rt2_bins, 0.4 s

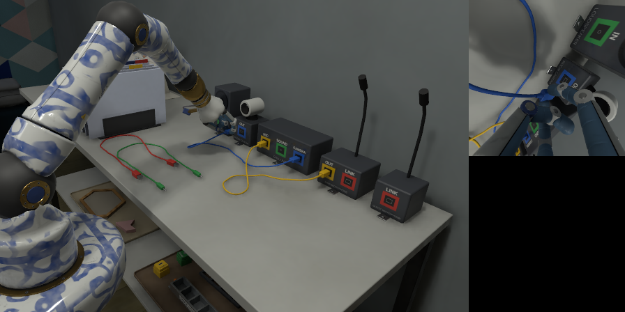R 700 219 73, 64 -4 -77, 77 -5 64, 22, tips 0 28 103, 14 2 145, -15 3 145. Base. Camera -18 -616 513, 60 67 -44, 75 -65 4

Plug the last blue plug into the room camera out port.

0 143 132 116 128 128 133 242 128 128 128 128 128 128 128 128 128 128 128 128
